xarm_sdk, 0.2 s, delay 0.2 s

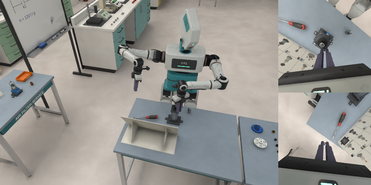R 375 -373 261, 6 -12 -99, 92 40 0, 9. L 463 -2 163, 0 0 -100, -61 79 0, 10. Base. Camera 1636 -54 1348, -74 -17 -65, -20 98 -3
right.set_servo_cartesian([374.6, -372.9, 260.5, 179.9, 7.8, 113.5])
right.set_gripper_position(60)
left.set_servo_cartesian([463.4, -1.6, 163.0, -179.9, 0.0, -142.3])
left.set_gripper_position(67)
base.move(0.0, 0.0, 0.0)

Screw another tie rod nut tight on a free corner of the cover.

right.set_servo_cartesian([374.8, -372.8, 260.5, 179.9, 7.8, 113.5])
right.set_gripper_position(2)
left.set_servo_cartesian([465.4, -8.3, 162.9, -179.9, 0.0, -189.6])
left.set_gripper_position(166)
